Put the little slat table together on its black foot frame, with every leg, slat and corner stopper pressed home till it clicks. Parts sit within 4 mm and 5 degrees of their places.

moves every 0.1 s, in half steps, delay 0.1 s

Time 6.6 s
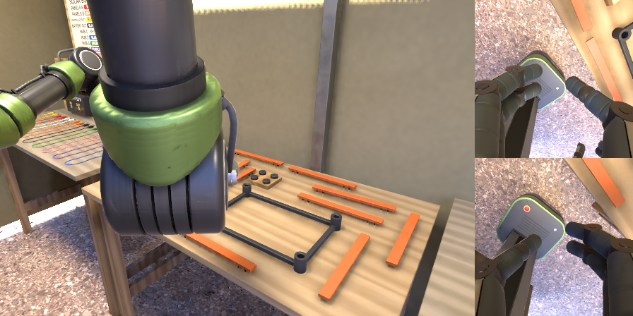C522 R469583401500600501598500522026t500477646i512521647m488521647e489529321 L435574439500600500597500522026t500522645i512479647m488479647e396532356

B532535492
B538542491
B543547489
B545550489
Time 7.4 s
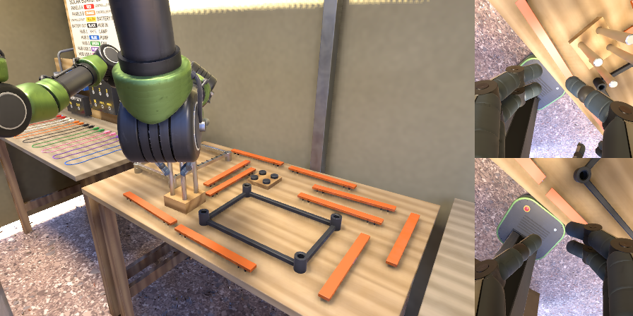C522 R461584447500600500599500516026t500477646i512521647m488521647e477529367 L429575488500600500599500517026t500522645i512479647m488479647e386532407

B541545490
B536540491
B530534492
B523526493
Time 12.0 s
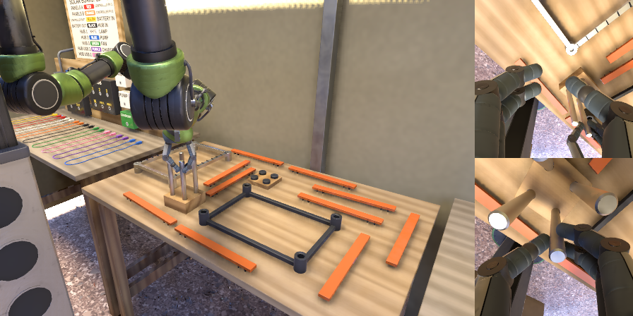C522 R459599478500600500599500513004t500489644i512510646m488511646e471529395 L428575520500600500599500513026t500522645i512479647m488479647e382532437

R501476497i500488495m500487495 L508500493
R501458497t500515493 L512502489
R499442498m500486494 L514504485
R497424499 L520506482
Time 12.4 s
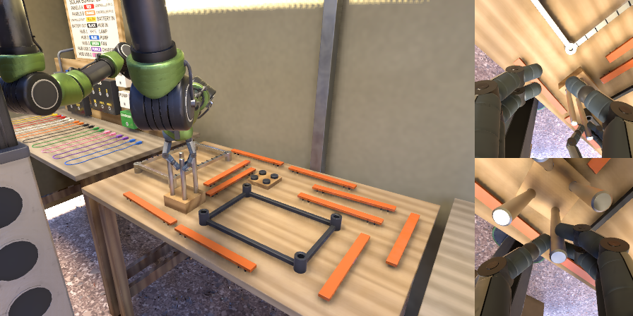C522 R459595478500600500599500513004t500490644i512510645m488511646e471529394 L429575519500600500599500513026t500522645i512479647m488479647e382532436

R499410498500502500500 L523506480
R509398488500508500500 L532508475
R529394474498518501500 L539512468
R561414446498532501500 L551516461
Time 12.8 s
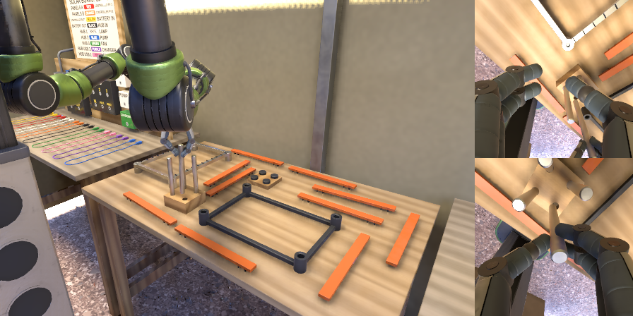C522 R459581477500600501599500511004t500490644i512510645m488511646e471530392 L433576516500600500599500513026t500522645i512479647m488479647e381532435

R591440422496546500500 L560518452
R614472402496558500500 L567520448
R625494393496566498500 L568522445
R628510390496570498500 L568522445
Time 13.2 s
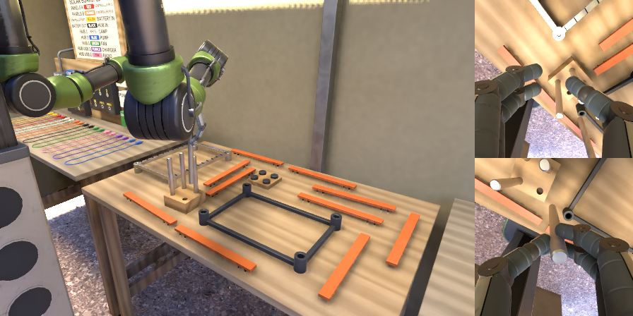C522 R473572466499600499599500487004t500490644i512510645m488511646e472532379 L442579509500600500599500513026t500522645i512479647m488479647e379532434

R628516390496570498500 L564524447
R620518396496568498500 L560524452
R611518404497562495500 L551526457
R590516423497550495500 L541522463
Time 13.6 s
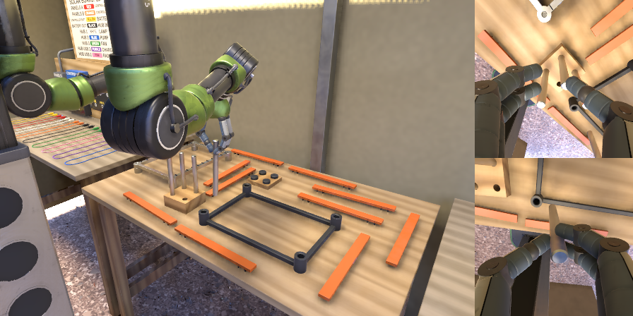C522 R493574449499600497588500452004t500490644i512510645m488511646e467532367 L452583501500600500599500513026t500522645i512479647m488479647e378532434

R567514441498538497500 L528518472
R542508464 L517510481
R521504481499512498500
hold
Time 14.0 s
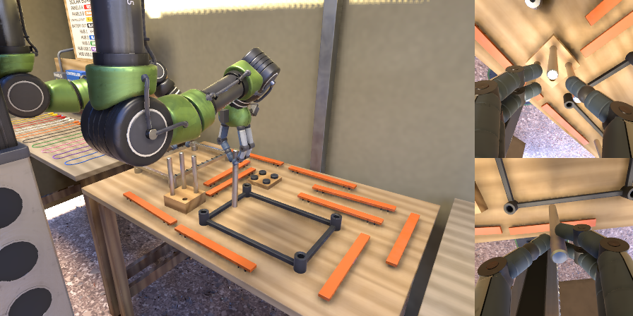C522 R503576441499600497576498435004t500490644i512510645m488511646e464532364 L457586497500600500599500513026t500522645i512479647m488479647e378532434

L499500498
R499500498499500498500
hold
hold
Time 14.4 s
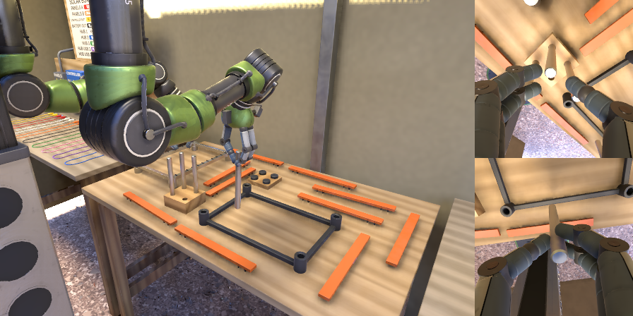C522 R504576440500600496575497434004t500490644i512510645m488511646e464531364 L457586497500600500599500513026t500522645i512479647m488479647e378532434

hold
hold
hold
R498498501 L498500501
hold
hold
L497498499
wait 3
Rt500514494 L500512496
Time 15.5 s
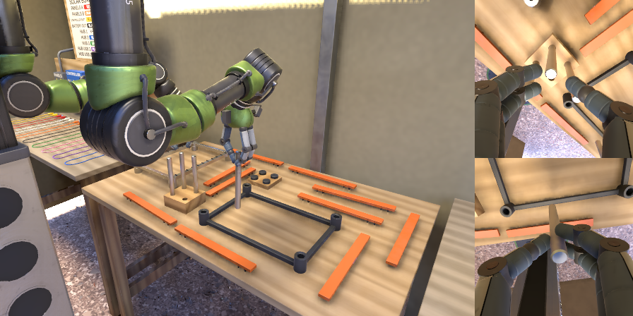C522 R504576440500600496575497434004t500490644i512510645m488511646e464532364 L457586497500600500599500513026t500522645i512479647m488479647e378532434

L500526496
L500542496
L499548498
L499550498
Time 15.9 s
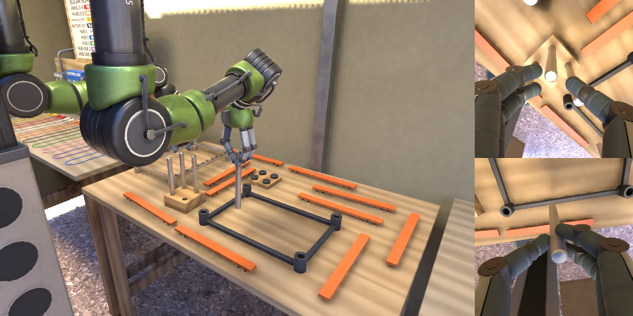C522 R504576440500600496575497434004t500490644i512510645m488511646e464532364 L457591497500600500599500513026t500522645i512479647m488479647e378532434

L499544498
L499536498
L499524498
L499514498
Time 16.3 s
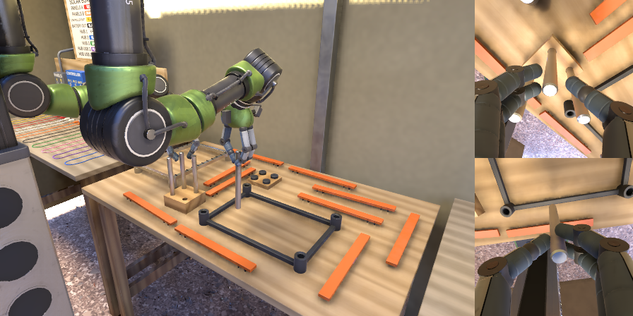C522 R504576440500600496575497434004t500490644i512510645m488511646e464532364 L457598497500600500599500513026t500522645i512479647m488479647e378532435

hold
hold
hold
L497500499t500497500i500504500m500504500
L497500499500498500500t500496500i500505500m500505500
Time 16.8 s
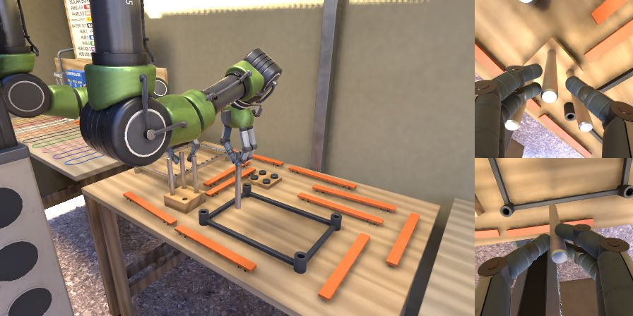C522 R504576440500600496575497434004t500490644i512510645m488511646e464532364 L457599497500600500599500513026t500522645i512479647m488479647e378532435

Lt500496500i500505500m500505500
Lt500496500i500505500m500505500
Rt500513494i500489496 L499500498t500496500i500505500m500505500
Lt500496500i500505500m500505500
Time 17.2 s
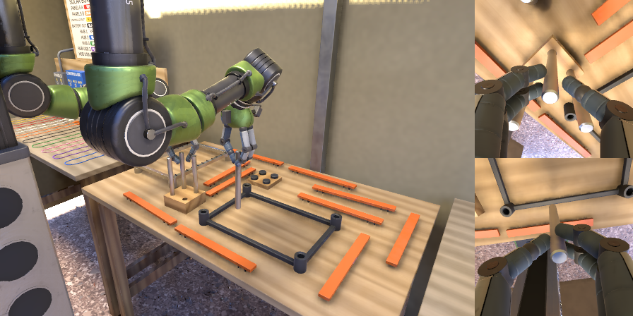C522 R504576440500600496575497434004t500490644i512510645m488511646e464532364 L457599497500600500599500514015t500517645i512485647m488485647e378532435

Lt500496500i500504500m500504500
Lt500498499i500502499m500502499
Lt500491496i500508497m500508497
R499500498 L499496498t500484492i500513494m500513494
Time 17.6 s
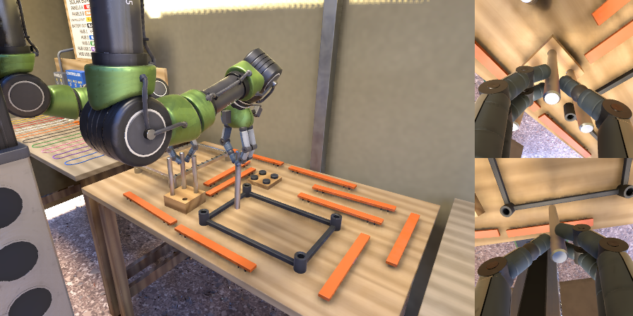C522 R504576440500600496575497434004t500489644i512510646m488511646e464532364 L457599497500600500599500514008t500514645i512489647m488488647e378532435

R504500495500502500500 L499488498t500483492i500514494m500514494
R508502491500506500500t500512495i500490496m500487494 L499474498
R514502485500510500500 L497456499i500514494
R520504479500512500500 L497438499
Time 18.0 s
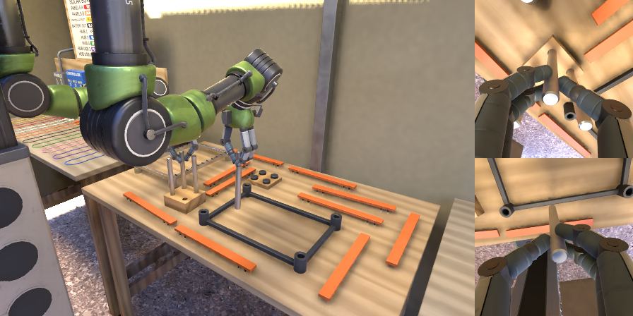C522 R505576440500600496574497433004t500489644i512510646m488511646e464531364 L457597497500600500599500514004t500511644i512490646m488491646e378532434

R527504475502516499500 L498418501
R531506470501518497500 L499402498500502500500
R543510462501524497500 L501396481499508503500
R556512449499530498500 L506402458499514503500
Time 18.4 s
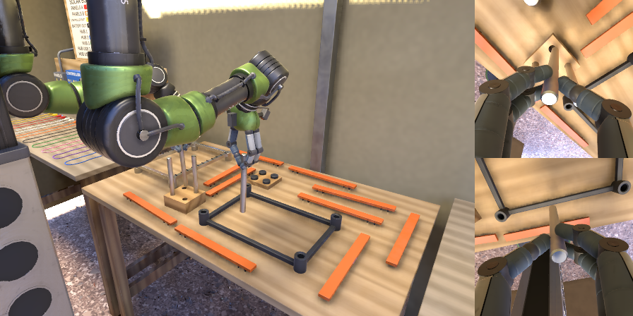C522 R509577436500600497568497427004t500489644i512510646m488511646e462531363 L457585497500600500599500513004t500511644i512490646m488491646e378532434

R575516434499542498500 L519436420500526504500
R591520422499550498500 L535476388500538504500
R601522414500556496500 L558516368500546504500
R605524410500558496500 L575540362500552504500
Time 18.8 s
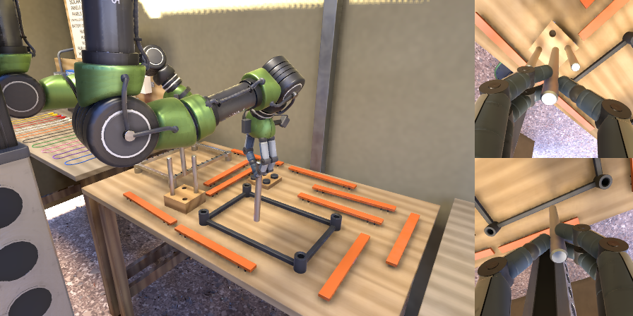C522 R521580426500600496551497414004t500489644i512510646m488511646e459531364 L460575485498600501600502499003t500511644i512490646m488491646e375532434

R602526413500554496500 L585550368499552503500
R593526421498550497500 L585552379499548503500
R576522436498540497500 L570546402498540501500
R555518452498532497500 L554534425498530501500
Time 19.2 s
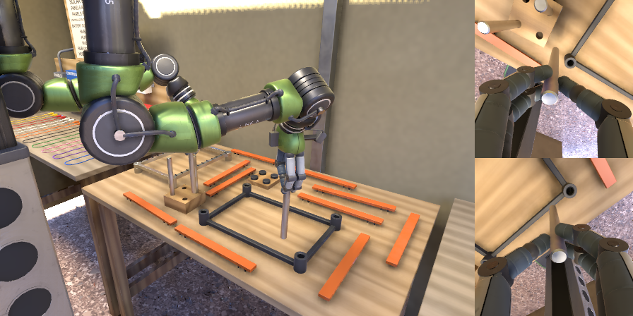C522 R536584413500600497524497403004t500489644i512510646m488511646e460531368 L473583465496600502596505472003t500511644i512490646m488491646e379532437

R533510469 L531522454
L516510475499510498500
hold
hold
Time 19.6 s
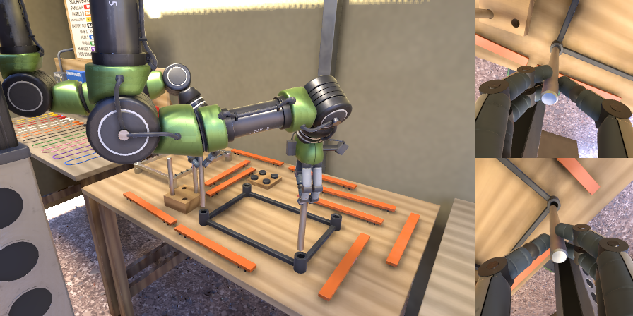C522 R542586409500600496513496401004t500489644i512510646m488511646e461532369 L478586458495600502593505463003t500511644i512490646m488491646e381532438

R497500499
Lt500486494
hold
hold
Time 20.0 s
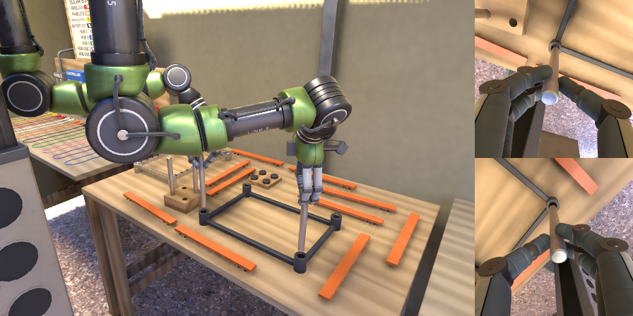C522 R542586409501600496513496401004t500489644i512510646m488511646e461532369 L478586458496600502592505462004t500511644i512490646m488491646e382532439

R496510498 L495510499
R496522498 L495524499
R496534498 L495536499
R499540498 L495542499
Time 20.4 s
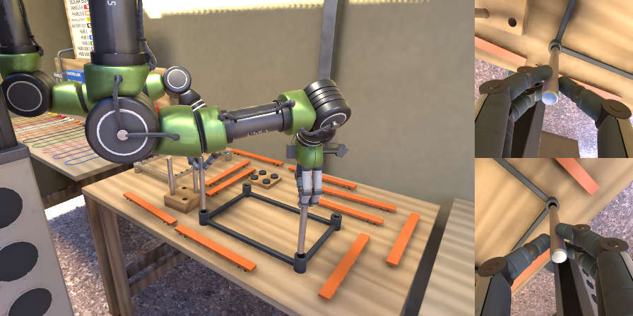C522 R542588408501600496513496401004t500489644i512510646m488511646e461532369 L478588458496600502592504462004t500511644i512490646m488491646e381532438

R497544499 L497544499
R500546500501502497500 L497548499
R497546499 L497546499
R497546499 L497544499
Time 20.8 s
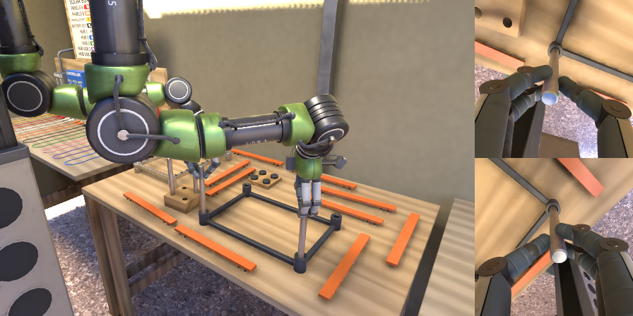C522 R542596408501600496513496401004t500489644i512510646m488511646e461532369 L478597458496600502592505462004t500511644i512490646m488491646e381532438

R497542499500500500500 L497542499
R497538499 L497538499
R496532498 L496532498
R496530498i500489495m500486494 L495530499
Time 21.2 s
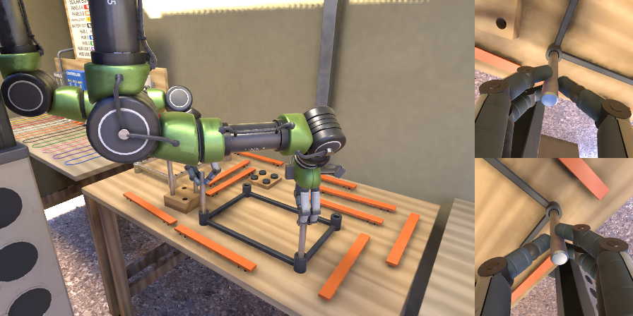C522 R542601408502600496512496401003t500490644i512509645m488510645e462531369 L478601458497600502592504462002t500511643i512490645m488492645e382532439

Rt500516493m500488496 L497526499t500484493m500512495
R497524499t500517491i500488495m500487495 L497526499t500483492i500514494m500513495
Rt500518491m500486495 Li500515494
Rt500519491i500487495 Lt500482491m500514494
Rt500520490i500485494m500484494 Li500516494m500515494
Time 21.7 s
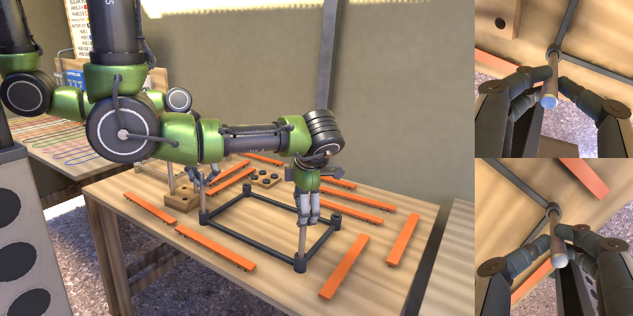C522 R542601408502600496512496401002t500490643i512509644m488510645e462532369 L478601457497600502592504462002t500510643i512490645m488492645e382532439

Rt500520489m500483493 Lt500481490i500517493
R497520499t500516492i500488495m500487495 L497522499t500486493i500513495m500512495
R497512499t500505498i500496499m500495499 L496512500t500495498i500505499m500504499
R497500499t500499500i500501500m500501500 L496502500t500501500i500499500m500499500
R497490499t500498500i500502500m500502500 L496490500t500502500i500498500m500498500
R497476499t500497500i500503500m500503500 L497476499t500503500i500497500m500496500
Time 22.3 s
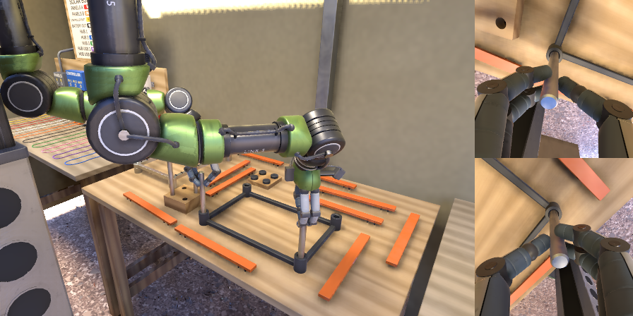C522 R542601408501600496513496401006t500488644i512510644m488512645e462532369 L478601457496600502592505462006t500513643i512488645m488491645e382532439

R496454498t500496500i500504500m500504500 L499454498t500503500i500496500m500495500
R496432498t500492501i500509501m500507501 L498434497t500508501i500492500m500490501
R493414500502498499500i500510502m500508501 L496414500t500507502i500492501m500489502
R487404510502496499500t500495501i500507501m500505501 L487404510499500498500i500495501m500492501
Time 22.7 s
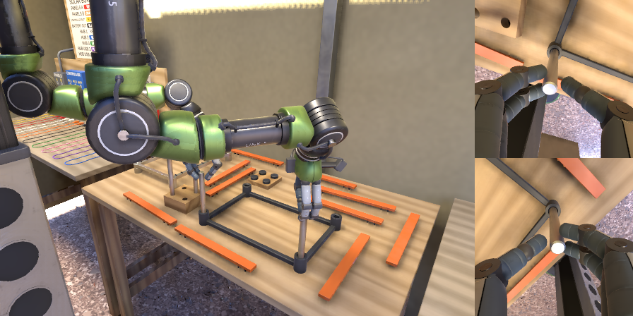C522 R542593408501600496513496401020t500481644i512518645m488519646e461532369 L478593457496600502592504462021t500519644i512481646m488481646e381532438

R469408539503490501500t500497501i500503501 L464412534m500497501
R447422568501482502500 L436432562499500498500t500501501
R424444597504476502500 L406462589499500498500m500501500
R408464613504470502500 L387486604498500497500t500501500
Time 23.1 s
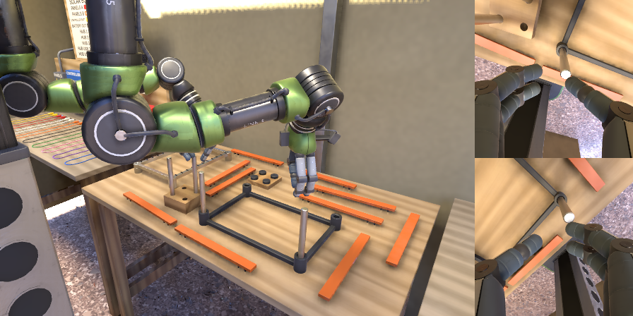C522 R536580417501600497520497402026t500478645i512521646m488521646e460531367 L471581465497600501592503462026t500522645i512479646m488478647e377532436

R404478618504470502500 L382510607498500497500
R407486611504470502500 L388526599498500497500
R426492591504476502500 L410534577
R445496569504482502500 L434536554
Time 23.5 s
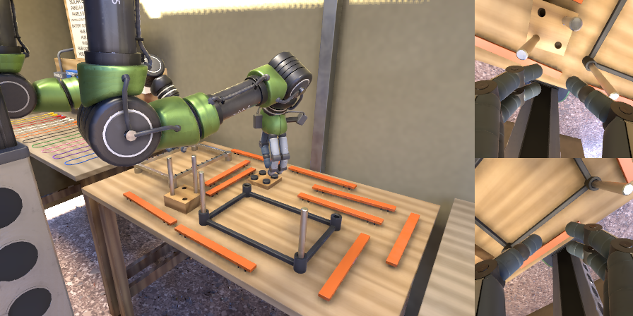C522 R522577434501600498536498407026t500478645i512521646m488521646e462531365 L453583481500600500593500462026t500522645i512479646m488478646e373531430

R467498540 L461526532500500500500
hold
R494498506503498501500
hold
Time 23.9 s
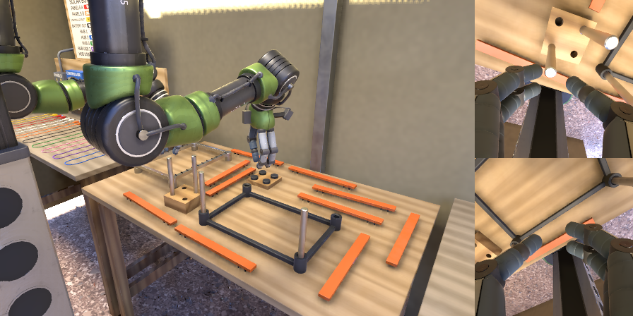C522 R518576439500600499540499408026t500478645i512521646m488521646e463532365 L449586485500600499593500462026t500522645i512479646m488478646e373531429

hold
hold
L499514498
L499528498
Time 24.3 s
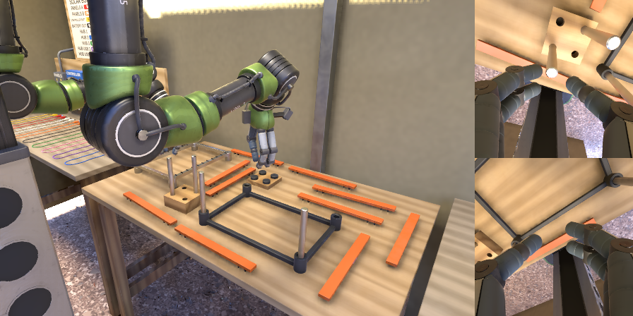C522 R518576440500600500540500408026t500478645i512521646m488521646e463532365 L449587485500600499593500462026t500522645i512479646m488478646e373531429

L499542498502500499500
L499550498
L499550498
L499546498
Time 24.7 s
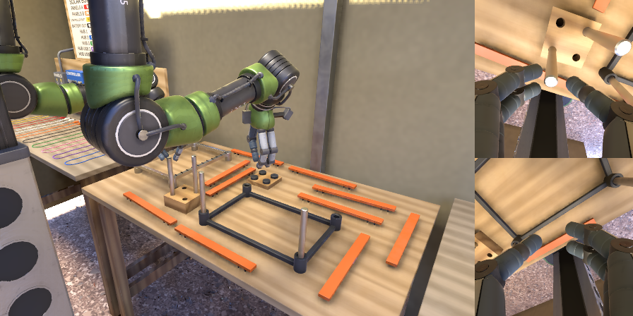C522 R518576440500600500540500408026t500478645i512521646m488521646e463532365 L449594485500600500593500462026t500522645i512479646m488478646e373531429

L499534498
L499524498
L499514498
hold
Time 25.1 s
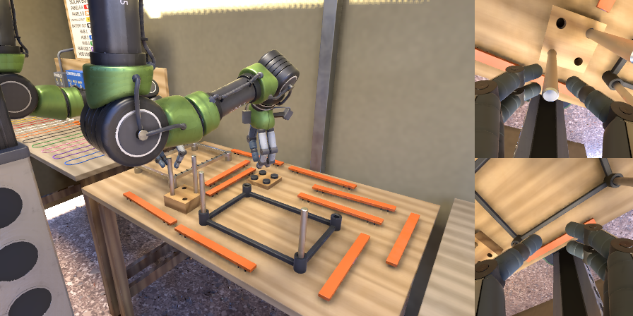C522 R518576440500600500540500408026t500478645i512521646m488521646e463532365 L449599485500600500593500462026t500522645i512479646m488478646e374531429

hold
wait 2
Lt500496500i500504500m500505500
L498498497
Lt500496500i500504500
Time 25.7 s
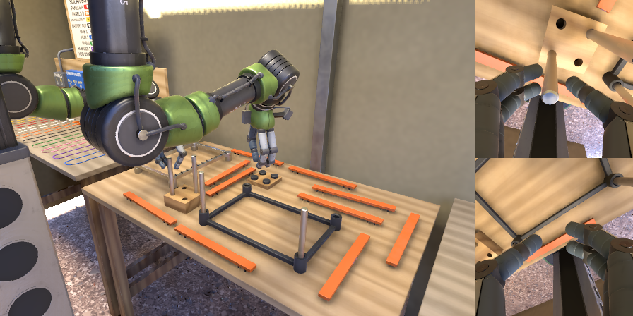C522 R518576440500600500540500408026t500478645i512521646m488521646e463532365 L449599485500600500593500462022t500520645i512481646m488481646e374531429

Lt500496500i500504500m500505500
Lt500496500i500504500m500505500
Lt500496500i500504500m500505500
Lt500496500i500504500m500505500
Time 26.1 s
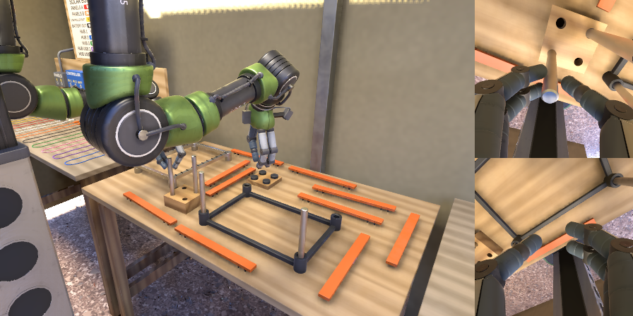C522 R518576440500600500540500408026t500478645i512521646m488521646e463532365 L449599485500600500593500462014t500516645i512485646m488485647e373531429

Lt500499500i500500501m500501500
L497500499t500493497i500505498m500505498
R497500499 L497498499t500485493i500512495m500512495
R491500505 L497488499t500484492i500513494m500513494
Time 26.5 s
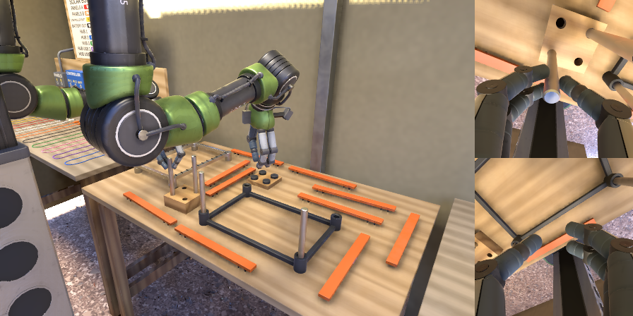C522 R518576440500600500540500408026t500478645i512521646m488521646e463532365 L449599485500600500593500462006t500512644i512488646m488489646e373531429

R484500512500498500500 L499472498500502500500
R475502521500496500500 L499452498i500513494m500511495
R466502529 L498432497t500486493i500514494
R457502538500494500500 L498412497t500485493i500515494m500512495
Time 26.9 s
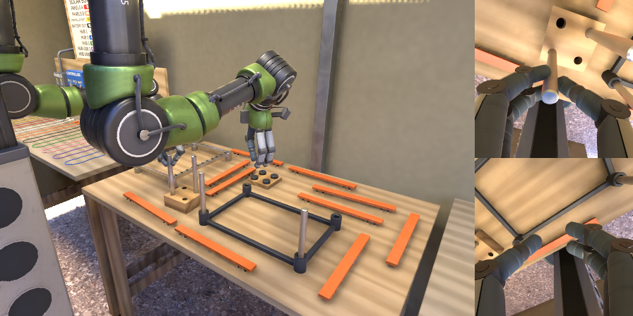C522 R516577442500600500541500409026t500478645i512521646m488521646e463532365 L449595485500600500592500461003t500510643i512489646m488491645e373531429

R447504549500494500500 L499392498499498503500t500484493
R428506567500490500500 L500378516499494503500t500483492i500516493m500513494
R407508588501488502500 L500374539499488503500
R386510607503484501500 L500388569499484503500t500484492
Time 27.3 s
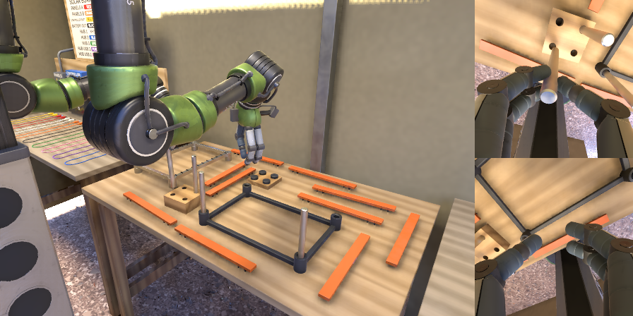C522 R507578450500600499544499410026t500478645i512521646m488521646e466532365 L449578486500600500593500463003t500510643i512488646m488491645e375531430

R375510620503482501500 L500410592500478504500
R368514627503482501500 L500432608500476504500t500485493i500515494m500512495
R366516628501482502500 L501444615500474504500
R367522622501484502500 L500454613500474504500
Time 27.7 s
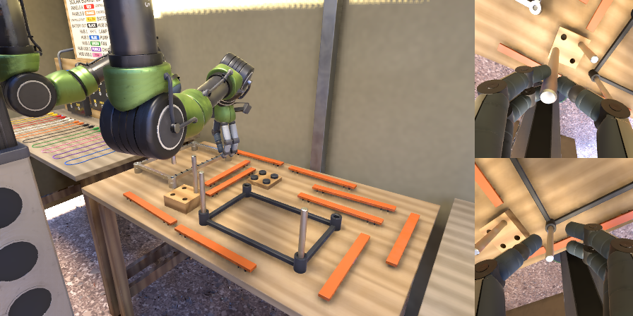C522 R489580469501600499552499415026t500478645i512521646m488521646e471532374 L449564500498600500596502473003t500510643i512488646m488491645e384532441

R377528612503484501500 L500460604500476504500
R400532590503486501500 L498468584502480503500t500486494m500511495
R427532565503490501500 L499474563501484502500
R455522538 L499484535
